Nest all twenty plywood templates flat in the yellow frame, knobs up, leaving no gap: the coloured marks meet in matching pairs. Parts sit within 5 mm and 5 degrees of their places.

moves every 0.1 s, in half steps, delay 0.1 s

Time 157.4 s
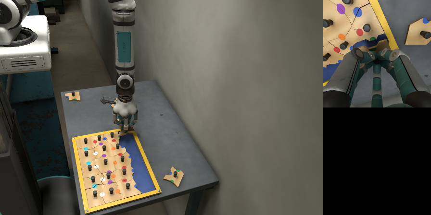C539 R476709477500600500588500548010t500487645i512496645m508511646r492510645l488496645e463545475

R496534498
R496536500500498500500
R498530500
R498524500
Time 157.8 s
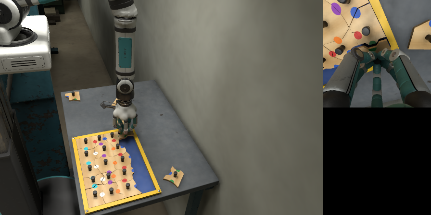C539 R475715477500600500587500549010t500487645i512496645m508511646r492510645l488496645e465551475

R498518498
R498512500
R498506500
hold
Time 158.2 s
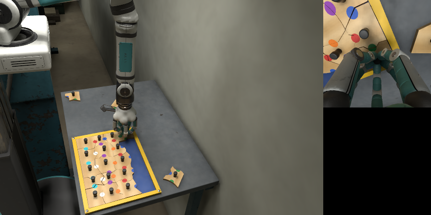C539 R475719477500600500587500549010t500487645i512496645m508511646r492510645l488496645e466555475

hold
hold
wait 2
R498500500
hold
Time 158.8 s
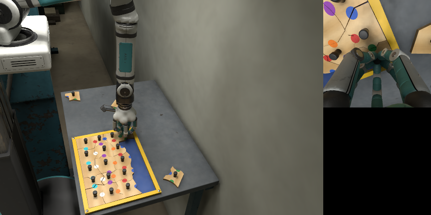C539 R475719477500600500587500549010t500487645i512496645m507511646r492510645l488496645e467555475

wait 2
Rt500507496i491503495m495492494r505493495l509503495
R498502498t500499500i499500500m500499500r500499500l501500500
Ri501500500m500501500r500501500l499500500
Rt500499500r500501500
Ri501500499m500500499r500501499l499500499
R498496500t500499500m501501500r499501500
